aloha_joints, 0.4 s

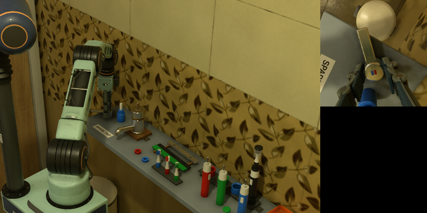R joints -37 54 1 61 0 65 89, 536 393 28, -1 0 -100, 78 63 0, 35. Torso joints 286. Base. Camera -740 -1078 1181, 64 58 -50, 69 -73 3
[-0.650, 0.941, 0.014, 1.071, -0.006, 1.135, 1.556, 0.25, 0.286, 0.000, 0.000, 0.000]

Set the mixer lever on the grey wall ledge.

[-0.650, 0.940, 0.014, 1.076, -0.006, 1.129, 1.556, 0.39, 0.286, 0.000, 0.000, 0.000]
